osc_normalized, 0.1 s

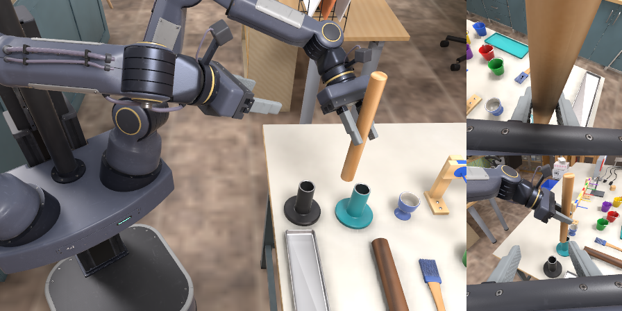R 386 311 417, 6 86 -50, 100 -7 0, 69. L 485 518 285, 81 -14 -58, -17 -99 0, 30. Camera 814 -56 825, -58 42 -70, 58 81 0

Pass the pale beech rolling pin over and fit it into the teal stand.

[-0.001, -0.004, 0.001, 0.000, 0.000, 0.000, -0.26, 0.045, 0.056, -0.033, -0.005, 0.003, 0.023, 0.99]
